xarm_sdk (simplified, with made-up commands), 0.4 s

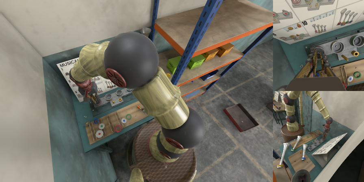R 466 292 70, 0 0 -100, -20 -98 -1, 12. Camera 38 169 778, 47 -20 -86, -39 -92 0
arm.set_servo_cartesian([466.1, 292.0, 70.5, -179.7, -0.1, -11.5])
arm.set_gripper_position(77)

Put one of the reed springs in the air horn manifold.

arm.set_servo_cartesian([466.4, 291.7, 66.4, -179.6, -0.2, -11.6])
arm.set_gripper_position(64)
